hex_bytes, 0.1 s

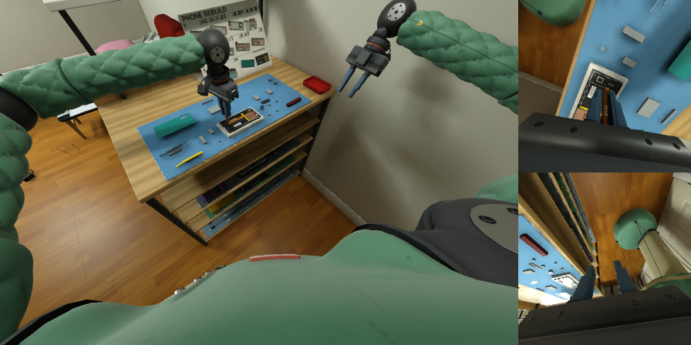R 306 348 573, -40 86 -31, 62 0 -79, 34. L -125 416 546, 0 100 0, -77 0 64, 12. Base. Camera 505, 0 83 55, 100 0 0

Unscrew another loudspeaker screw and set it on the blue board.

800800800800800800AFE800800819800800855FF6800800800
